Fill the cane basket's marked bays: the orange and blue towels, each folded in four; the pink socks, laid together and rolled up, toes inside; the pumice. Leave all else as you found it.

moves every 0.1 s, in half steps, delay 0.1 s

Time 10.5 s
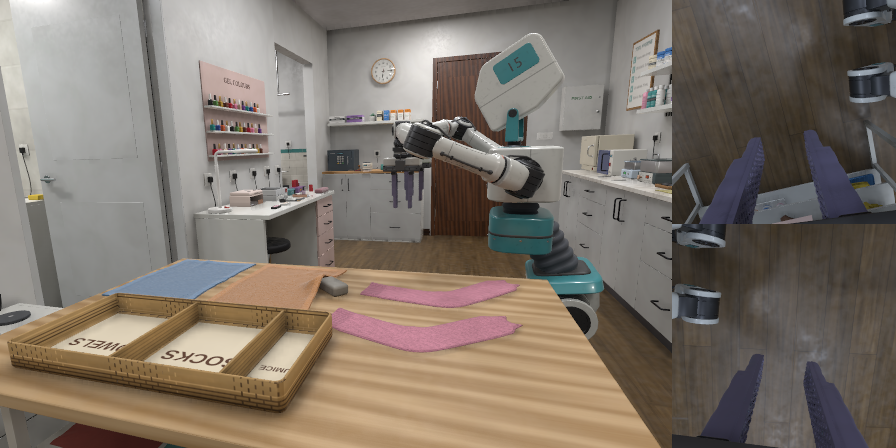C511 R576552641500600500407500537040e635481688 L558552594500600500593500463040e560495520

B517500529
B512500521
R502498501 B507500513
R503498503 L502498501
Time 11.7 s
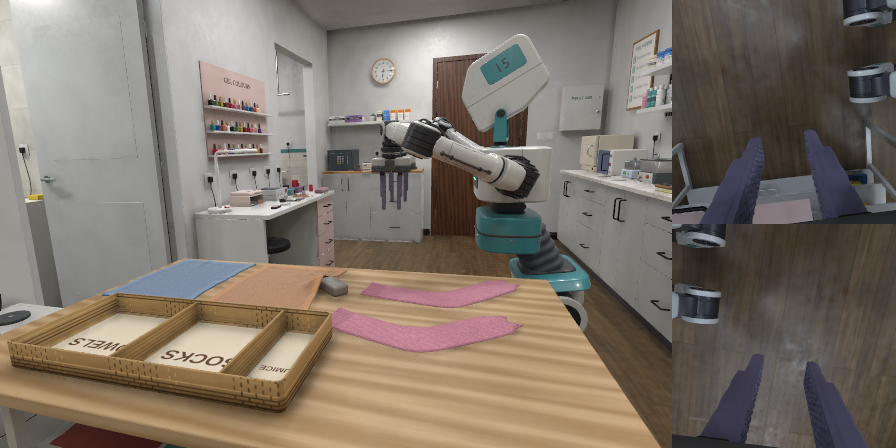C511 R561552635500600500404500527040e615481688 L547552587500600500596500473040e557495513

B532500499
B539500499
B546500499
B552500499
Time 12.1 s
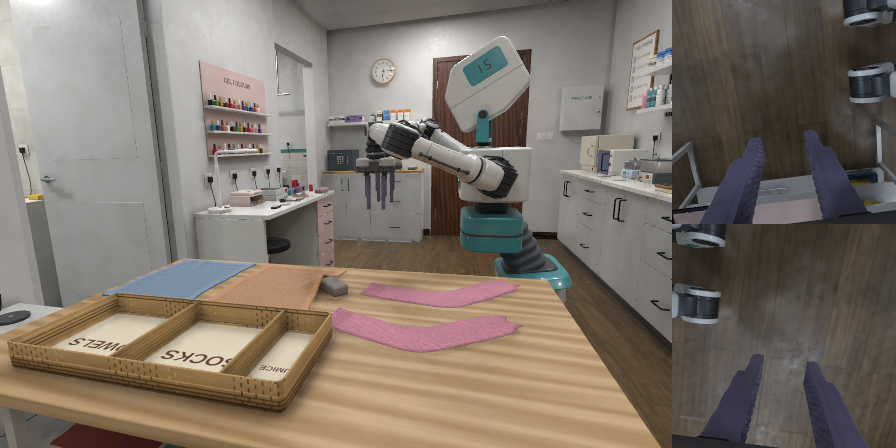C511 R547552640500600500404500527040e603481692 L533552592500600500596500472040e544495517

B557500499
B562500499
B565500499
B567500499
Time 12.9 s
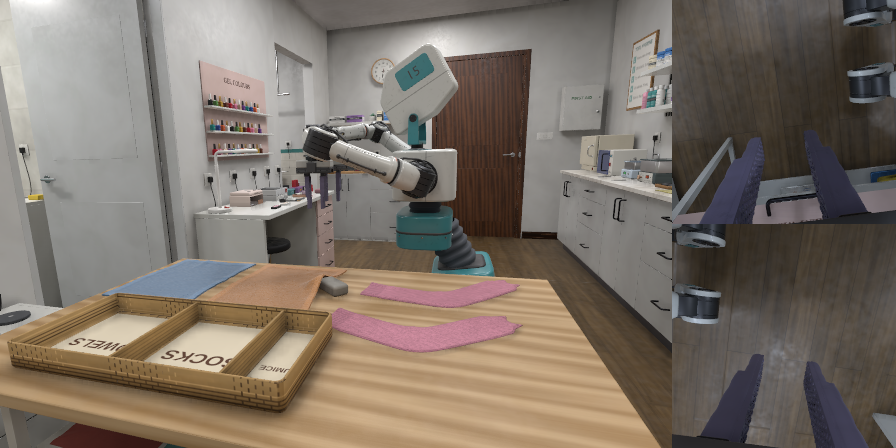C511 R493552656500600500404500528040e550481708 L478552608500600500596500472040e490495533

B563500499
B559500499
B555500499
B550500499
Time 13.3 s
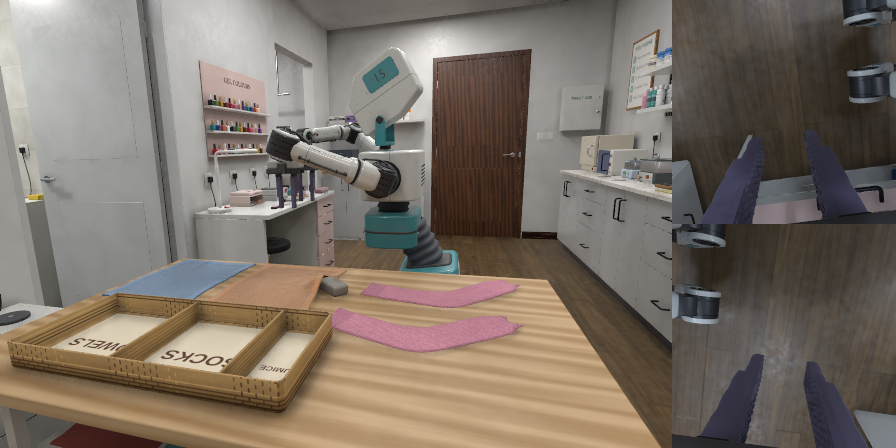C511 R466552665500600500404500528040e523481716 L452552617500600500596500471040e463495542

B543500500
B536500500
B529500500
B521500499
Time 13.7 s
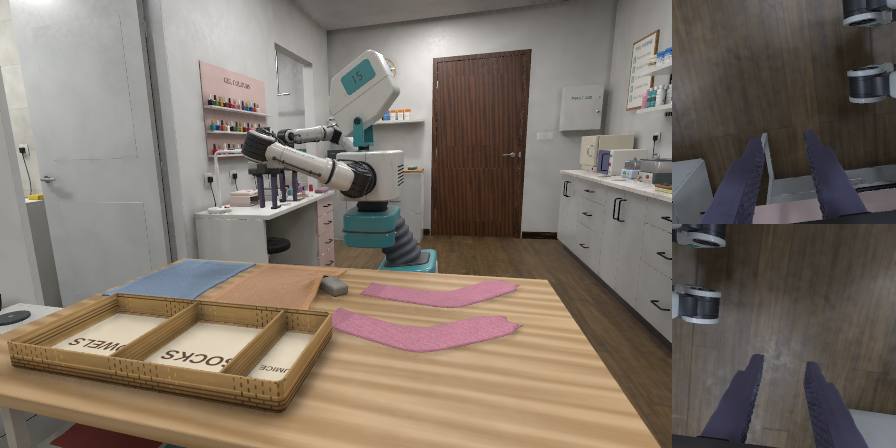C511 R449552670500600500404500528040e504481722 L434552622500600500596500471040e444495548

B512500499
B504500500
B501500504
B502500510
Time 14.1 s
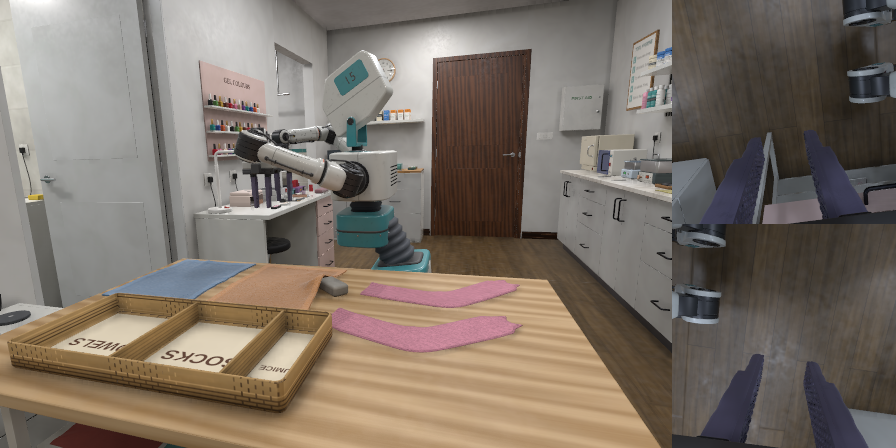C511 R444552671500600500404500528040e498481724 L430552623500600500596500471040e438495550

B504500517
B505500523
B506500529
B508500534
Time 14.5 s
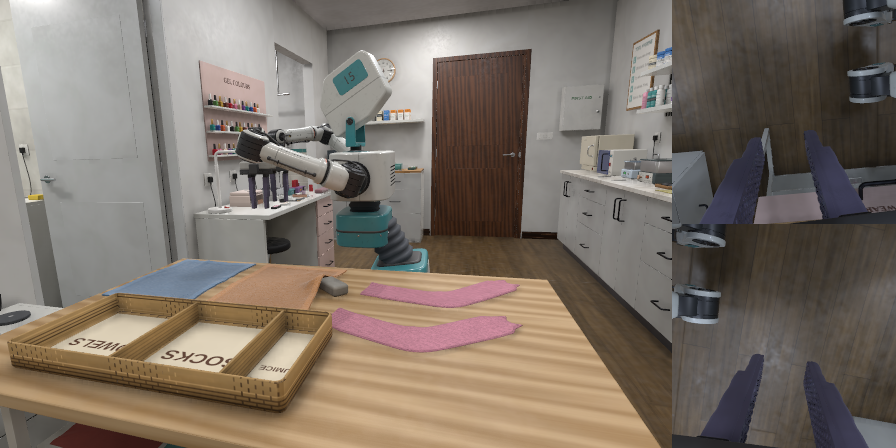C511 R440552666500600500403500523040e492481722 L428552618500600500597500477040e440495545

R498500499 B509500540
B510500546
L501500498 B512501552
B513501556
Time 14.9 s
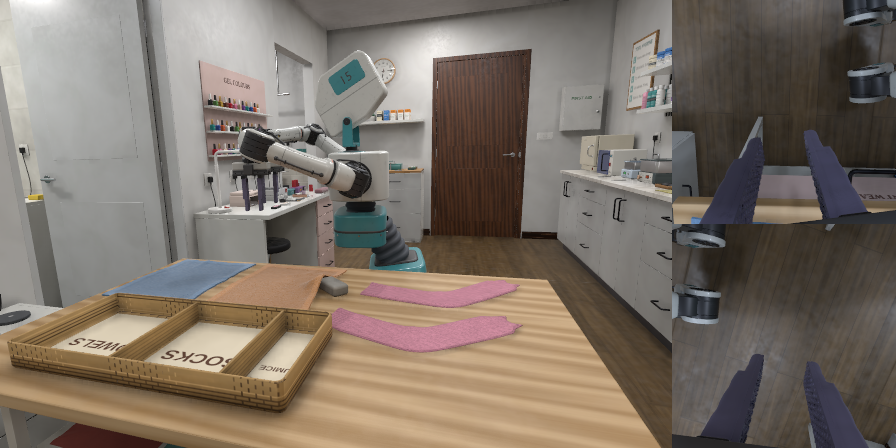C511 R430552654500600500400500510040e476481716 L425552604500600500599500490040e445495535

B513501561
R501500498 B514501565
L501500498 B515501569
B516501572
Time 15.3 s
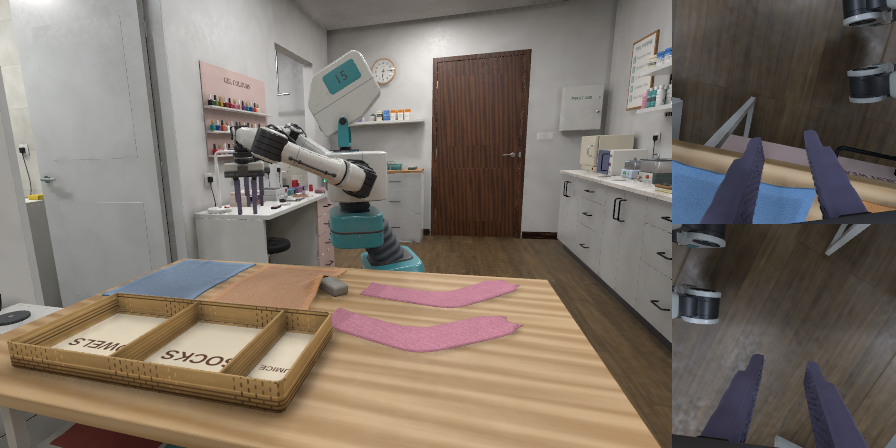C511 R419552633500600500400500490040e452481704 L423552583500600500600500509040e456495520

B516501575
B517501578
B517501580
R498500499 B518501582
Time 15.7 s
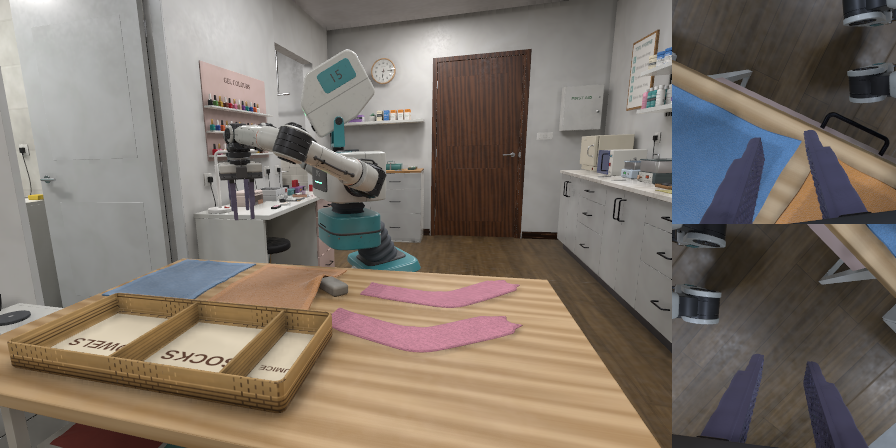C511 R410552606500600500405500467040e427481683 L427552558500600500595500532040e474495504

B518502583
B518502583
B518501583
B518501582
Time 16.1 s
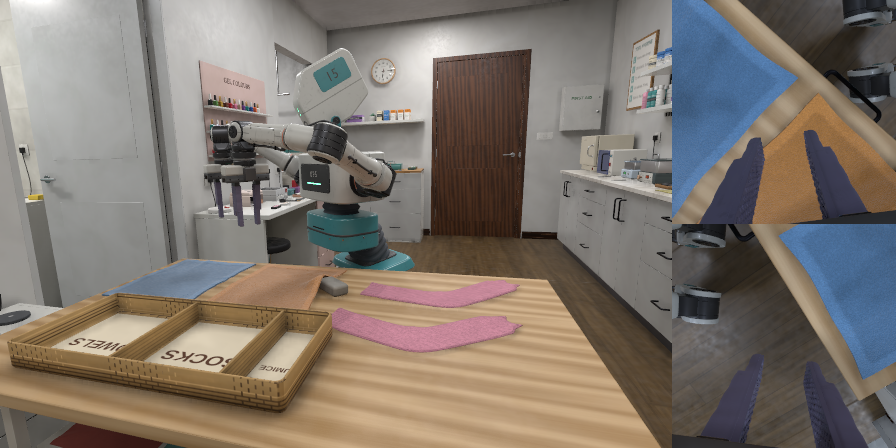C511 R409552574500600500417500444040e406481653 L437552533500600500583500555040e496495493

B518501581
L501500498 B517501580
B517501579
B517502576
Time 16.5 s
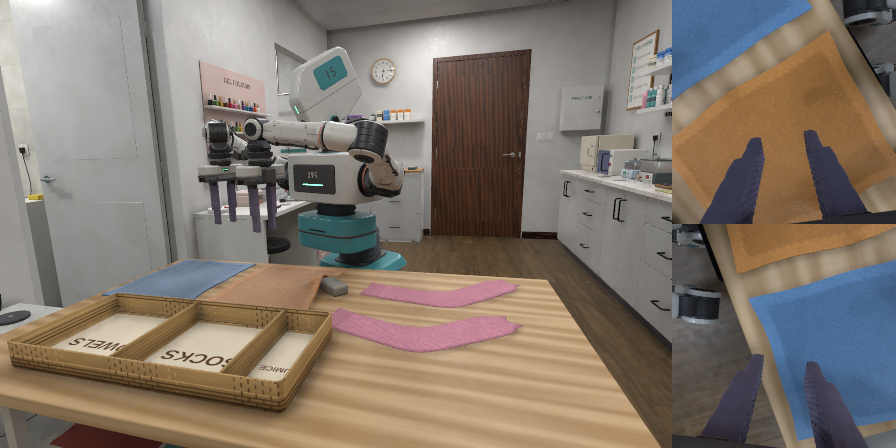C511 R416552545500600500433500425040e392481620 L453552512500600500567500574040e520495488

B516502573
B515501570
B514500566
B513500562
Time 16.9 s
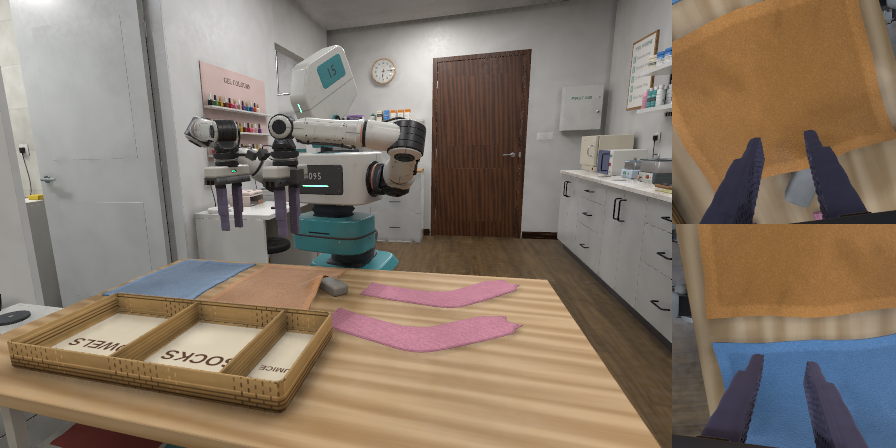C511 R428552521500600500452500412040e388481588 L472552496500600500549500587040e543495488

B513501557
B512501552
R499500502 L498500499 B510501547
B509500542
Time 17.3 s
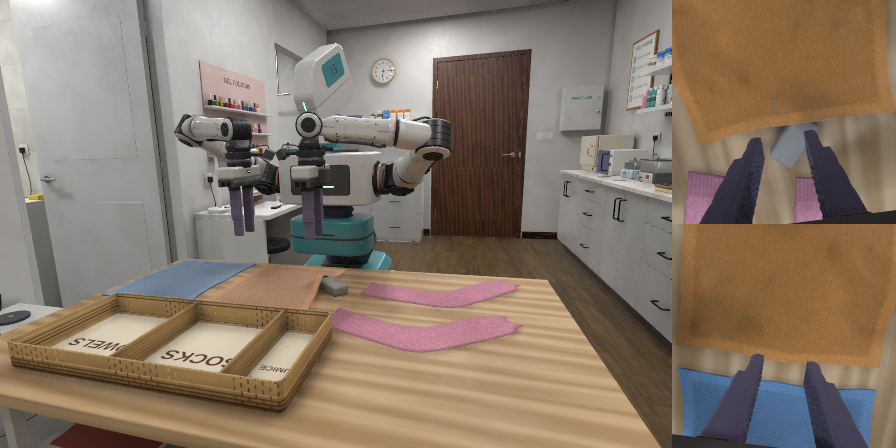C511 R440552504500600500468500405040e390481563 L488552488500600500533500594040e560495492

B508500536
L499500502 B507500530
B505500524
B504500518
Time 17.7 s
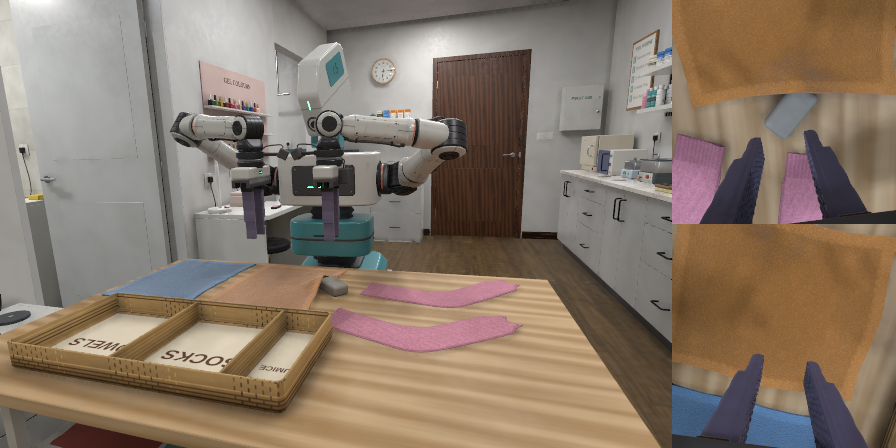C511 R449552495500600500478500403040e393481547 L498552484500600500523500597040e571495496

R499500502 L497500500 B502500512
L498500499
hold
hold
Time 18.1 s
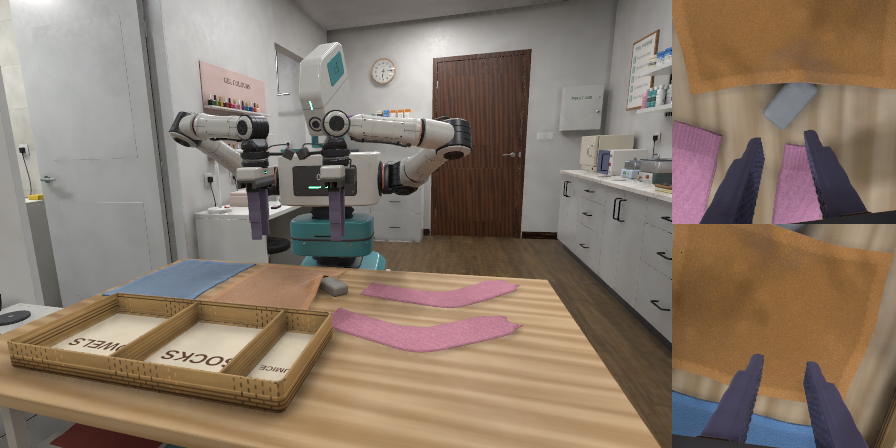C511 R452552493500600500481500402040e395481542 L501552483500600500520500598040e574495498

hold
R489512509500502500500 L486512507500502503500
R476526522500506500500 L467526517502506504500
R462542536500510500500 L447542526502508507500
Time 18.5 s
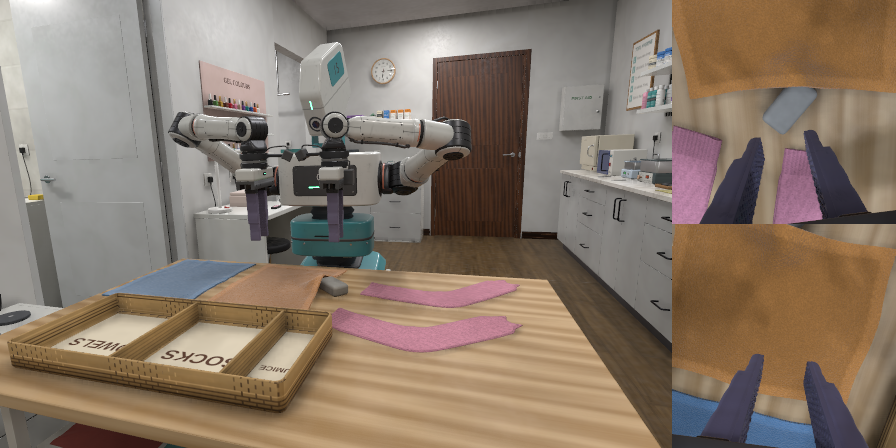C511 R450554495500600500479500402040e394481543 L499554484499600500521500598040e573495498

R451554545500510500500 L433554530502510510500
R449558548500512500500 L428558533502512510500
R451556545500512500500 L430556533502512510500
R462544536502508501500 L447544526502508510500
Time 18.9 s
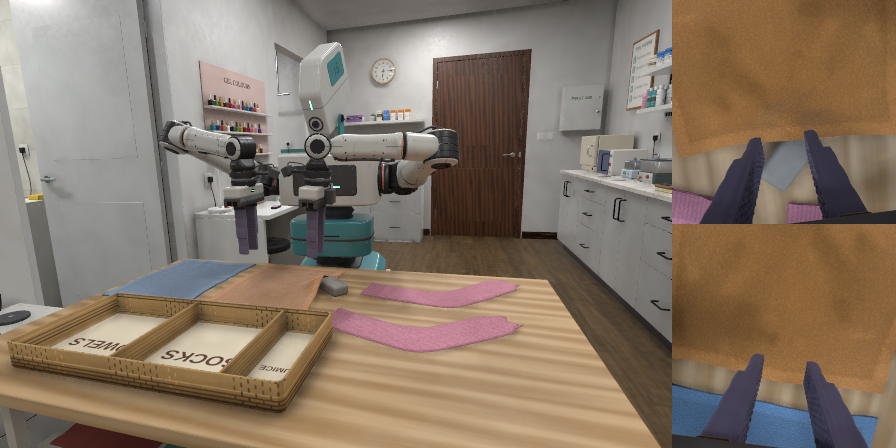C511 R440565505500600500471500404040e383486550 L484565491493600503529500596040e565500494

R474530525502506501500e479510522 L465530517502506507500
R487514512 L482514509
hold
R500500500
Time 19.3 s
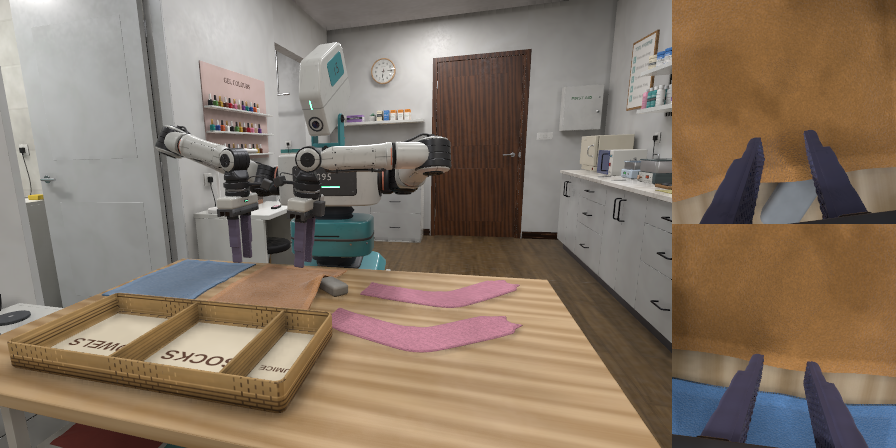C511 R435571509500600500467500405040e378489555 L477571494489599504533500595040e560504492

hold
R500502500 L500502500
R501516498 L501518498
R503536497 L504536498
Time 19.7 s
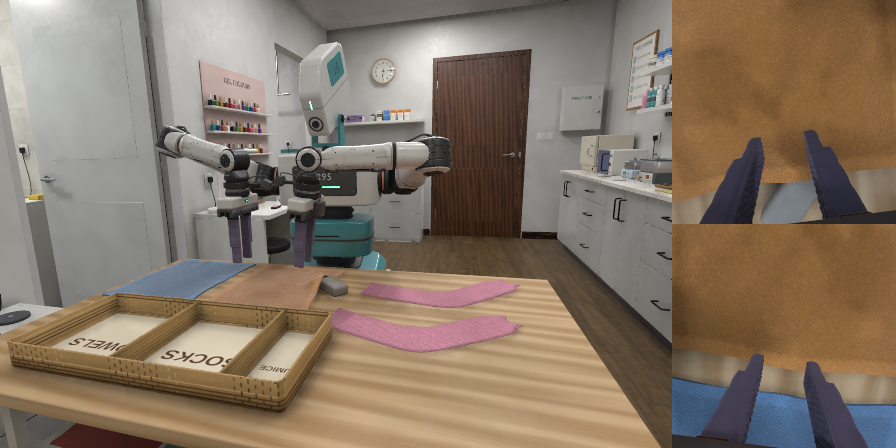C511 R435571509500600500467500405040e378489555 L477571494489599504533500595040e560505492

R503552497 L505550497499498502500
R503560497500498500500 L505558497e508520496
R503552497 L503550497
R503538497 L501536498
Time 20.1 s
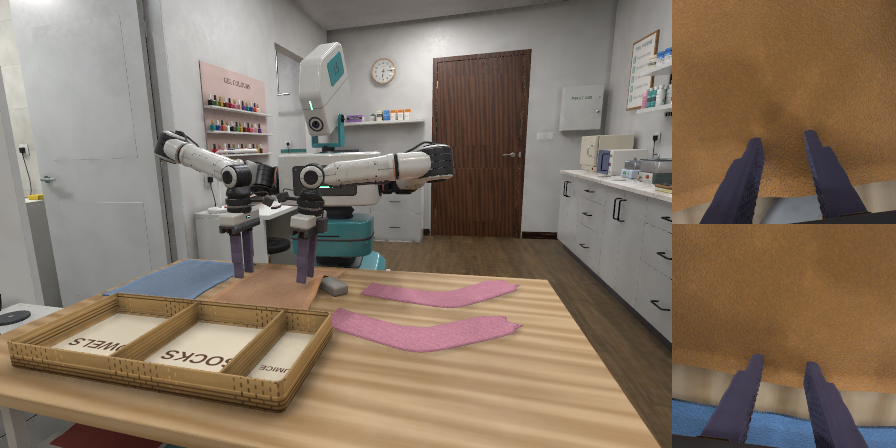C511 R436583508500600501468500405040e378493551 L479583494488599504532500595040e561509492

R501528498498500499500 L502530501
R500524500 L501524498
R500520500 L501518498
hold
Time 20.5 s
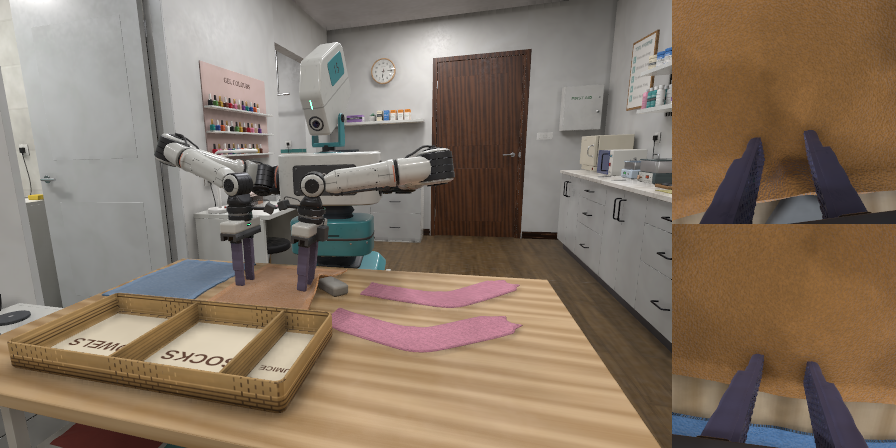C511 R436587508500600499468499405040e378496550 L479586494488599503532501595040e561511491

hold
R501520498501500498490 L500518500500500500490
R503520500501500498490 L500518500500500500490
R504520498500500500490 L497518500503500500490
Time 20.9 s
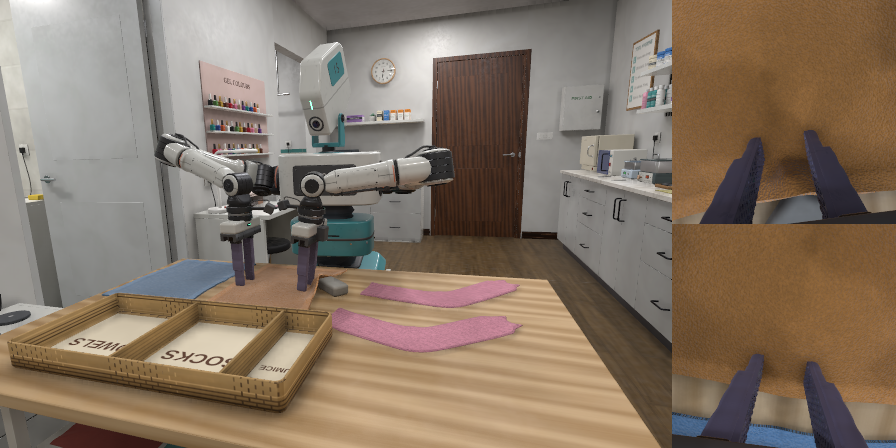C511 R436587508500600500468500405040e378496549 L479586494488599503532501595040e561512491

R503520500500500500490
R504520498501500498490e504498495 L497518500500500500490
R504520498501500498490e504498495 L497518500500500500490
R504520498 L497518500502500501490
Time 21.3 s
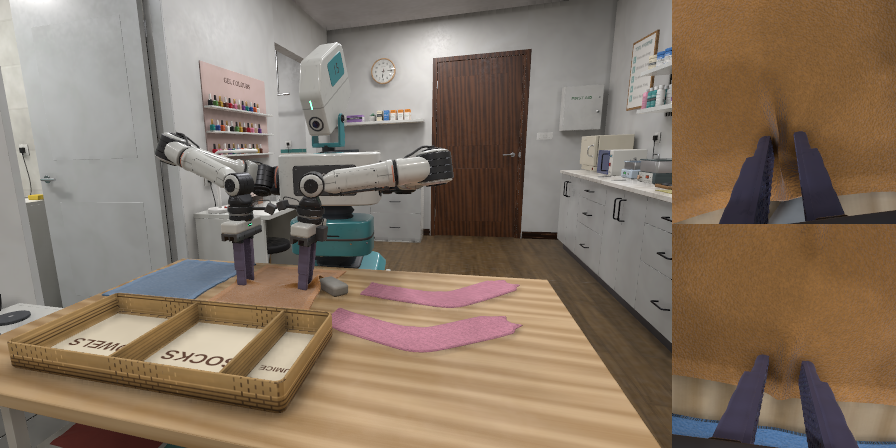C511 R437587508499600500469500405030e379495549 L478586494488599503532501595021e561512491

R503520500501500498490 L496518502502500501490
R500520500501500498490 L497518500502500501490
R499520502501500498492
R496520502501500498494 L501518498501500498494
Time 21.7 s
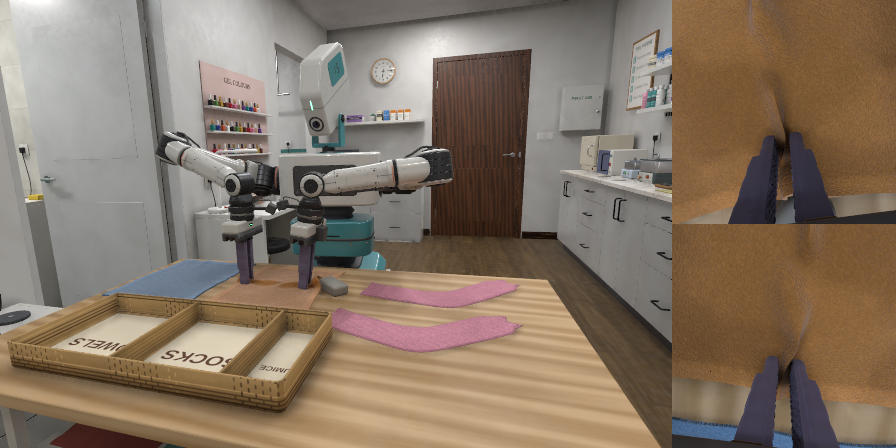C511 R437587508500600500469499405007e380494548 L478586494488599503532501595012e561512491

R495516503 L503516500501500498494
R493500502 L504498498
R493476502 L506476500
R495438503 L503440500
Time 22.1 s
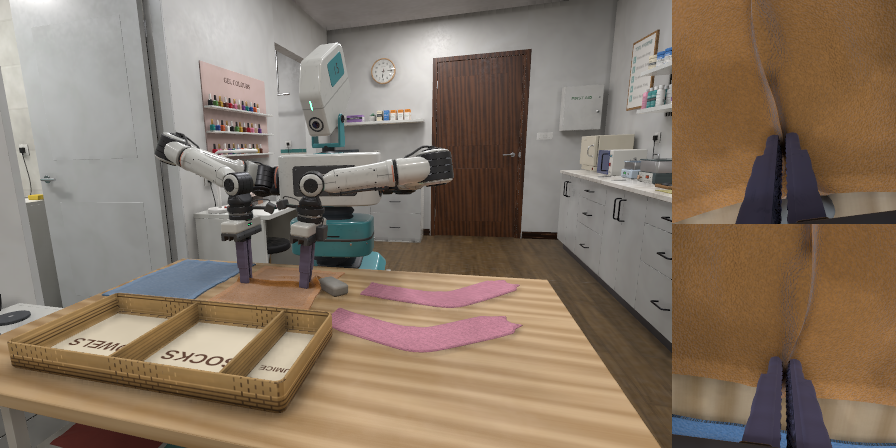C511 R437586508500600500469500405006e379495549 L478586494488599504532500595005e561511491

R498406506500500500490 L505408504501500498490
R498396512 L502396510
R497396516e501460533 L500396516
R496396520e503460534 L499398523
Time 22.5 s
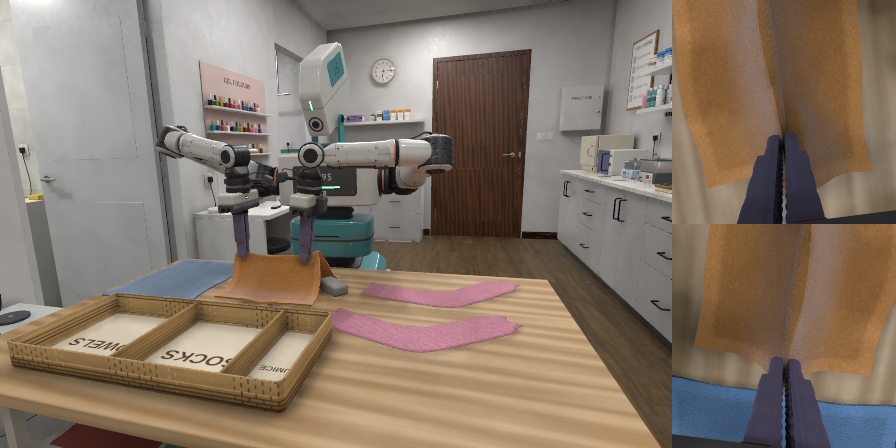C511 R436566509501600500469500405004e378489555 L479566495489599504532500595004e562503493

R497402529e502468535 L498402530
R494428547502498501500e492482540 L497426550500496500500
R493456564502496501500e483494545 L496454570
R492480559502496501500e482500540 L494478566500496500500
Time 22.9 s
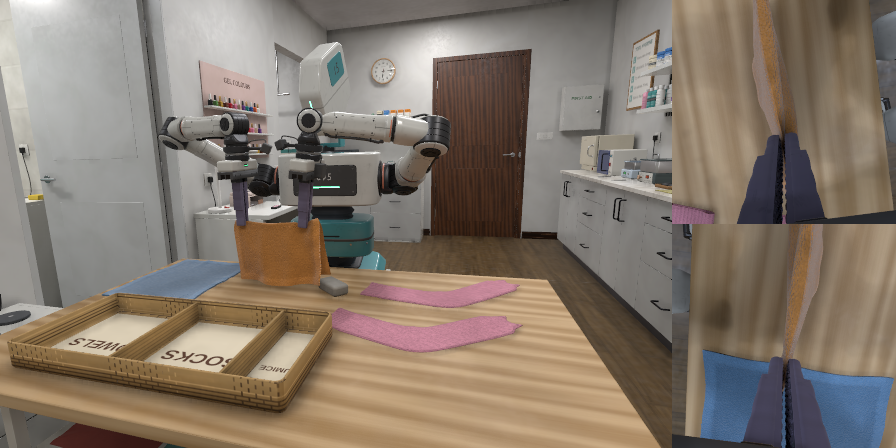C511 R435547518500600500470500405004e377483564 L478547504488599504530500595004e560493497

R494494545503496500500 L496494549501496498500
R498502521 L499502523
R498502506 L499502507
hold
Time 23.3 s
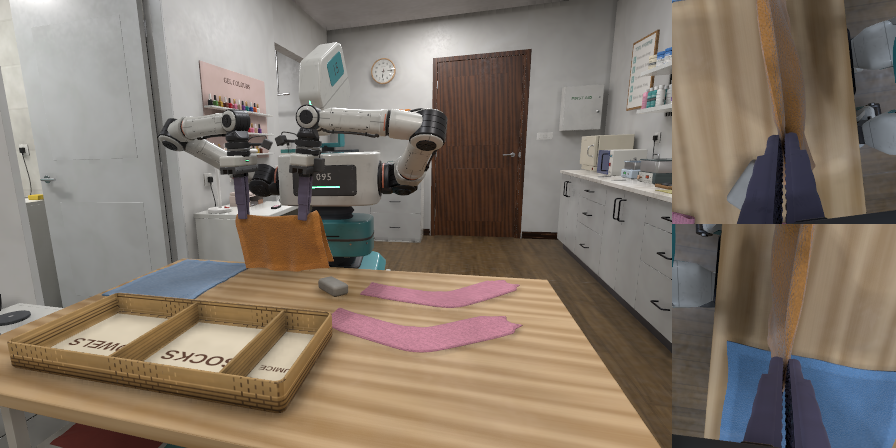C511 R434545526501600501472501404004e374483571 L478545513489599504528500596004e559489498

hold
hold
hold
hold
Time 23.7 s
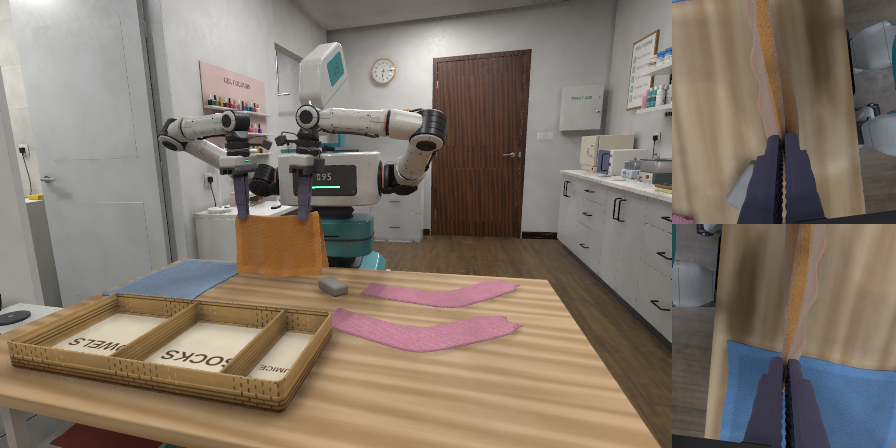C511 R434545526501600501472501404004e374483571 L477545513489599504528499596004e558489498

R496512486 L499512486
R493524471 L493524471
R486534452 L487534450
R480540436 L482538435e488522490
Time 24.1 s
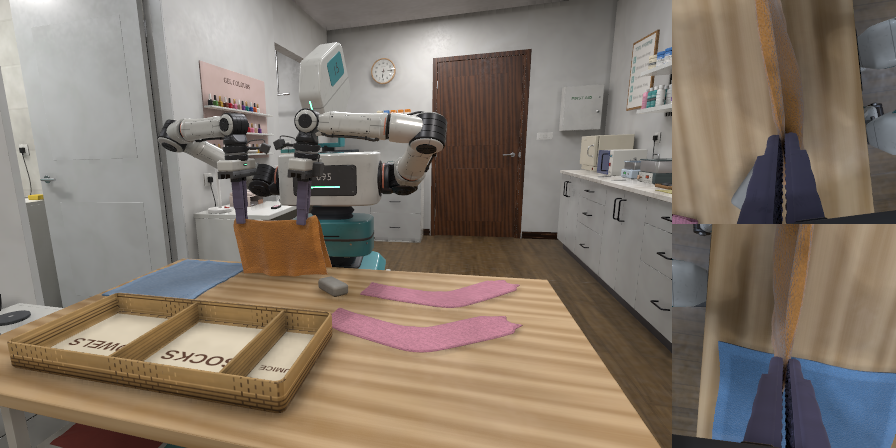C511 R433549521501600501472501404004e374484569 L476549509489599504529499596004e558491497

R478544429 L478544429e485524490
R478546429 L480548428
R480550431 L481552429
R481556432e511516462 L481554432
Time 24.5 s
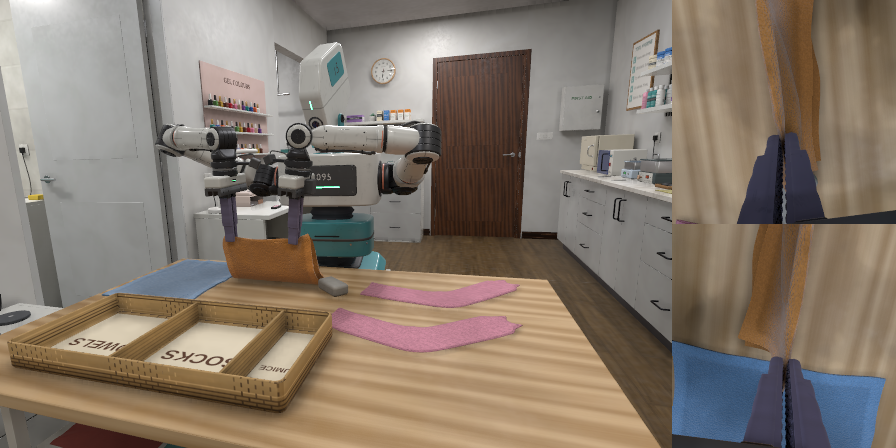C511 R428559506501600502472502404004e375488560 L472558493489599505529499596004e555497495

R482558435e514516462 L481556432
R482558435e514522462 L482558435
R482558435e515526460 L482560435
R482558435e516528459 L482560435
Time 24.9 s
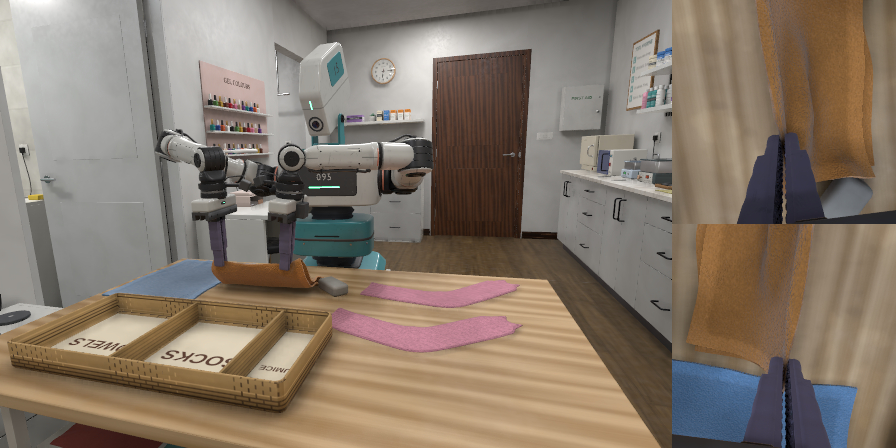C511 R424571492501600502472502404004e378492551 L467571479489599505529499596004e549505493

R480558436e518528460 L482556438
R482554441 L484552442
R487540453 L487542453
R491526467497500500538 L491528467499500502538
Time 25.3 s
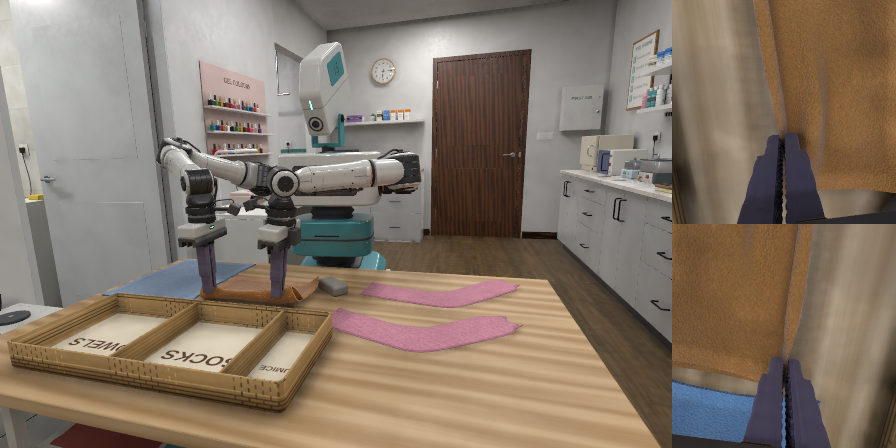C511 R420584479501600502472502404004e383499542 L464583466489599505529499596004e541513492

R494512482 L495512481
hold
R498504499 L500504497
R500500500 L500500500
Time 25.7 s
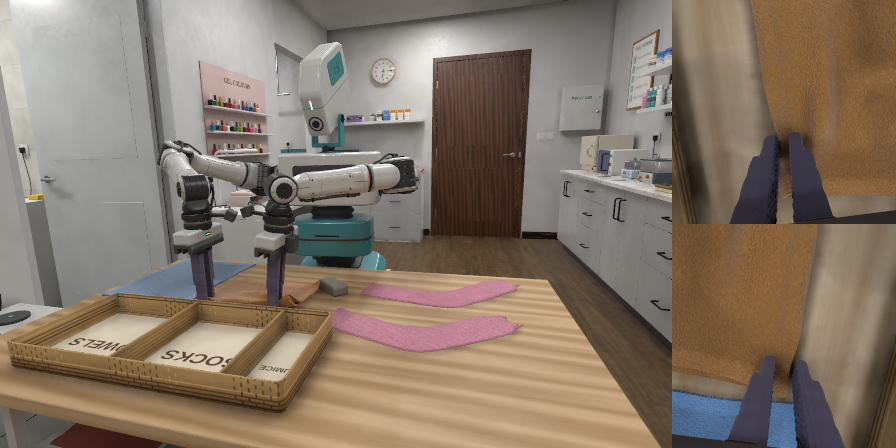C511 R419586476501600501472501404028e384501540 L463585463488599505529499596022e538516492

hold
hold
hold
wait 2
R500480500 L500480500
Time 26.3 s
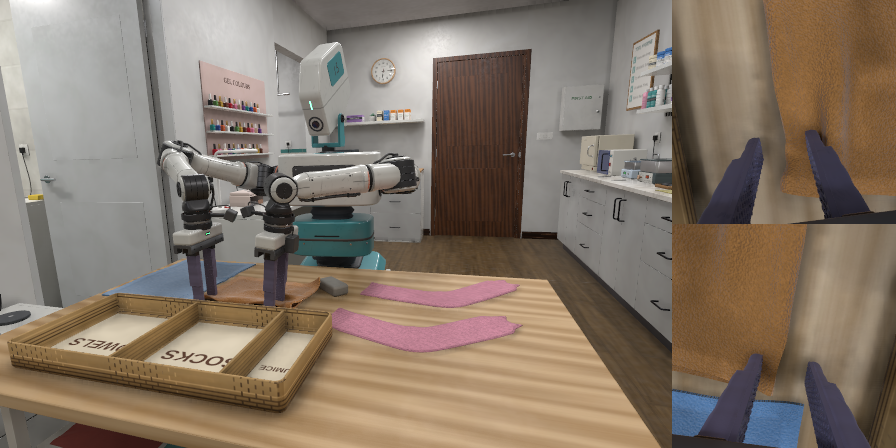C511 R419585476501600501472501404042e384501540 L463585463488599504529499596042e539515492

R502458501499498502500 L503456500
R507440504497490503500 L520436504498498499500
R516438506496480507500 L542428509
R526456509495468512500 L569440514498500496500
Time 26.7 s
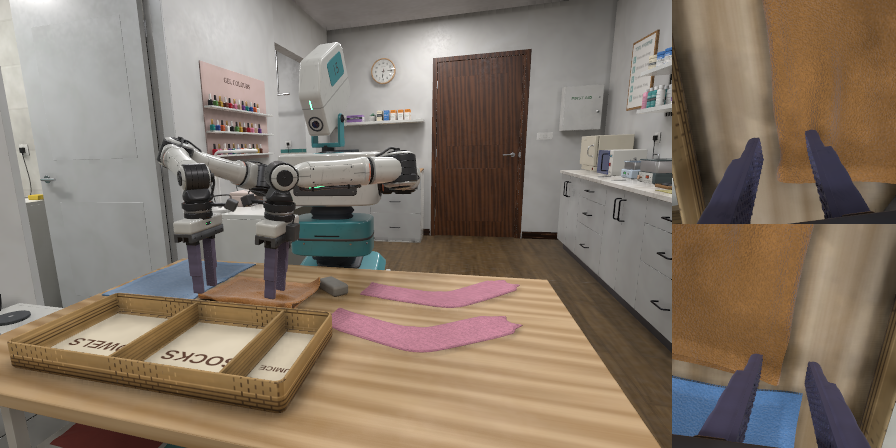C511 R420577476500600500475500403042e384498541 L465577463489599504528500596042e541511492

R532478511494456513500e514478499 L592458518
R535490511494450513500e514478499 L601468520500500497500
R538492511493448515500 L605468521501500496500
R538492511493448515500 L605468521500502494500
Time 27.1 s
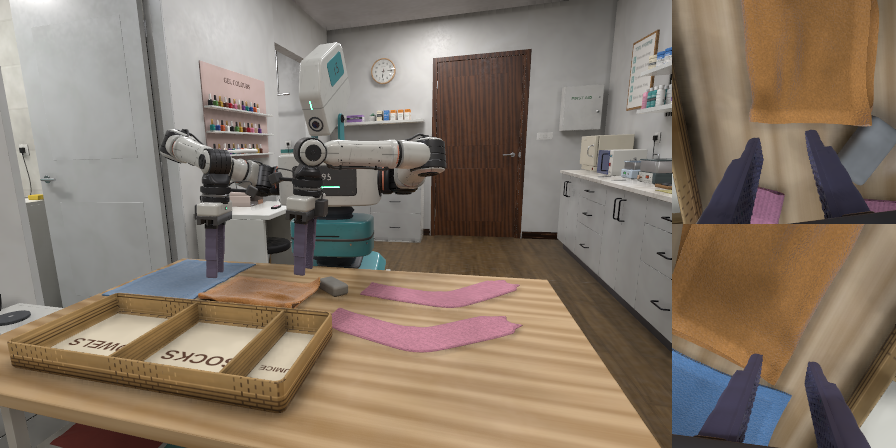C511 R427571478491599493506494400042e387492541 L483566467490600502528501596042e560504493

R538492511491448514500 L604470519500500494500
R538492511491446514500 L604470519502500494500e585484530
R538492511493446515503 L604468519502500494500
R538492511493446515500 L603470521500500494500
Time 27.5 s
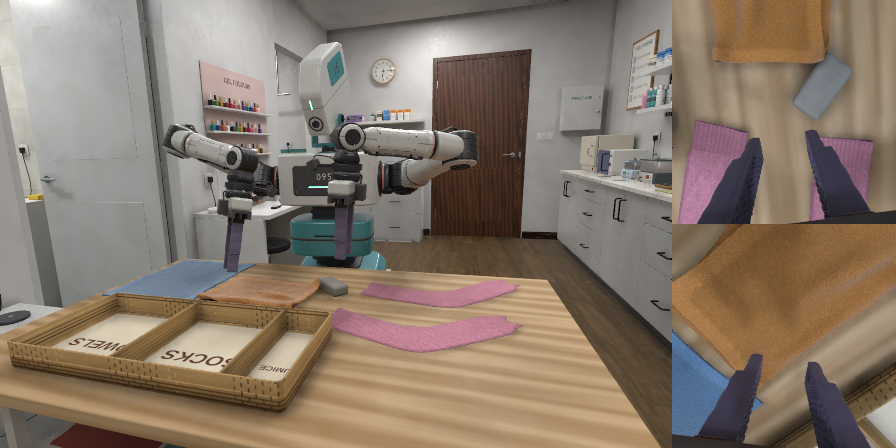C511 R435569481485597482546491412042e389489541 L506559471494600501528501596042e580501497

R539492509493446515500 L605470521500500494500
R541490511493448515500e514482502 L605468521
R541490511491450514500 L604470519501500496500
R538492511493452512500 L600470518500500494500
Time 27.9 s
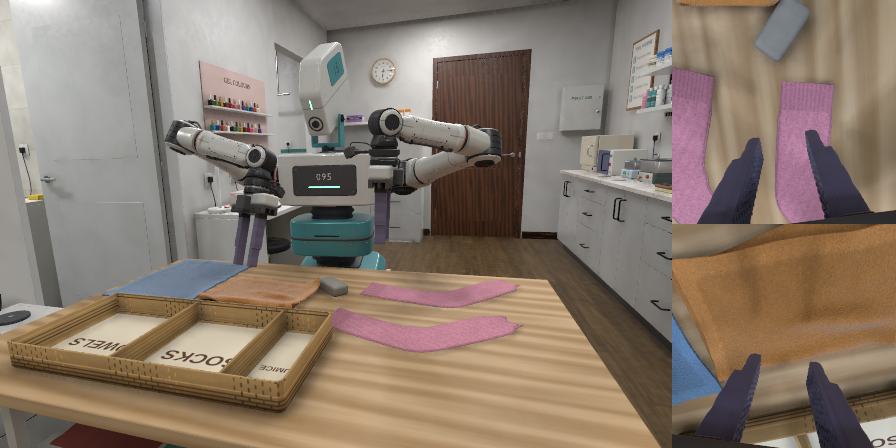C511 R444567483483594469579494439045e392486541 L529552475496600500528501596042e598501507

R535494511495458512500 L591472516500500494500
R528494508495468509500 L572478514e537502537
R520496504495478506500 L550486508501500496500
R510498503499488502500 L525494505
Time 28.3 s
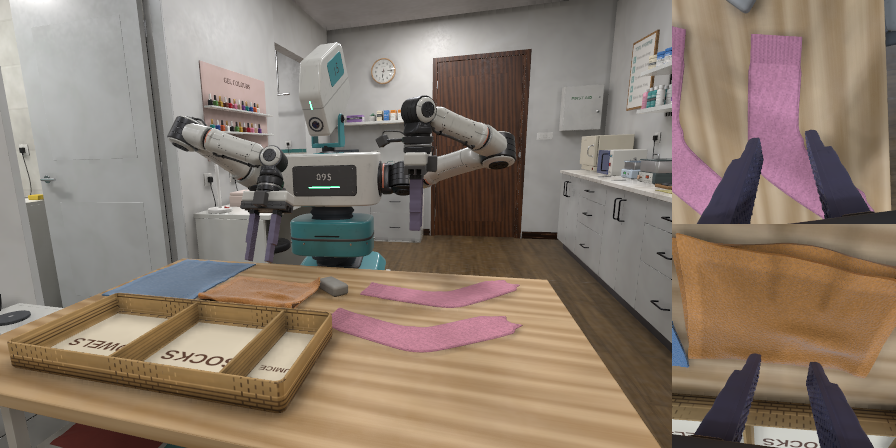C511 R451565485486590460594499467045e394484541 L549546479499600499528501596042e610503517

L507498501
hold
hold
R498520496500504500500
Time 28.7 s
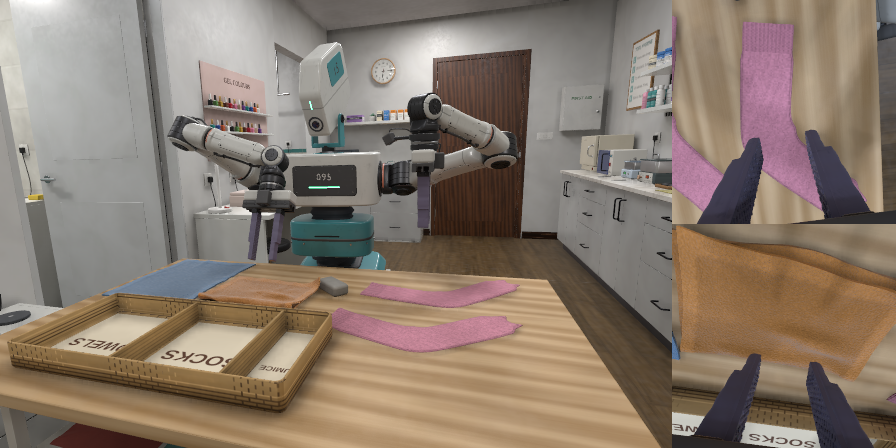C511 R453565486488590458596500472045e394484541 L552545479500600500528500596042e611503518

R497544495500506500500
R497562495500506500500
R497566495499506502500e518522473
R498556496500506500500e516516477
